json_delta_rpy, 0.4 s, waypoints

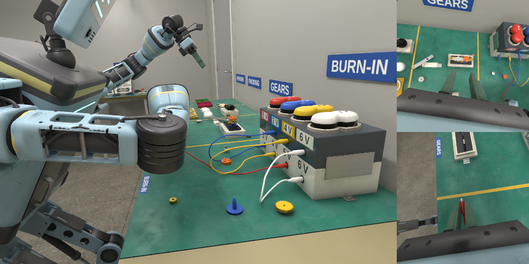R 407 153 69, -4 57 -82, 100 7 0, 11. L 569 353 316, 53 -9 -84, -16 -99 0, 31. Base. Camera 448 -706 333, 7 96 -29, 99 -10 -8

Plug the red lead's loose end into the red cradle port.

{"right": {"position": {"x": 31.8, "y": 17.0, "z": 20.0}, "rotation": {"roll": 1.5, "pitch": -0.3, "yaw": -17.9}, "grip": 0.00}, "left": {"position": {"x": 0.4, "y": -0.9, "z": 0.0}}, "base": {"forward": 0.0, "left": -0.2, "turn_left": 0.0}}
